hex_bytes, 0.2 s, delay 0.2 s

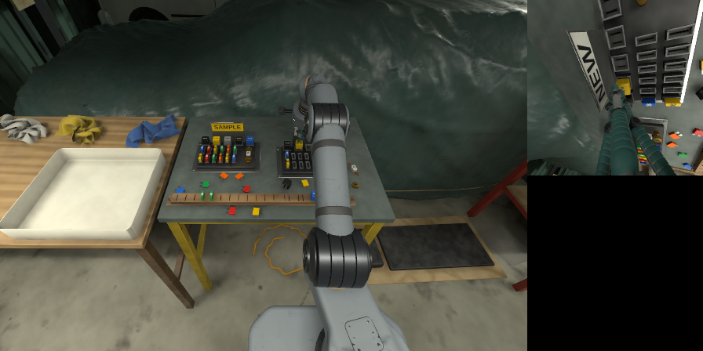R 150 672 798, 0 94 34, 50 29 -82, 2. Base. Head 0 49. Camera 756, 0 75 66, 100 0 0

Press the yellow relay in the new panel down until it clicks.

80080E8317F67F47FEFE1800800800800800
